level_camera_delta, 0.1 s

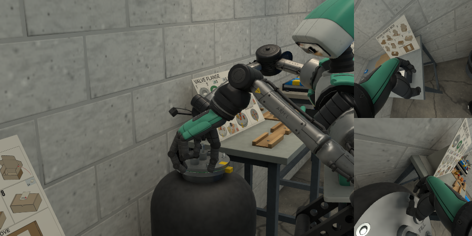R 62 527 1525, 0 100 0, -2 0 100, 13, tips 17 28 106, 18 67 108, 6 44 74, -10 41 66, -22 39 59. L 34 336 851, 1 100 1, 99 -1 -16, 44, tips 15 -17 125, 24 -76 125, 6 -77 125, -10 -40 66, -22 -39 60. Base. Camera 567, -1 26 97, 100 3 0

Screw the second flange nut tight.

R501500500500444500499t500500500i499501500m500500500r500500500l501501500 L500500500500500500499t500500500r500500500l500500499 B500500500
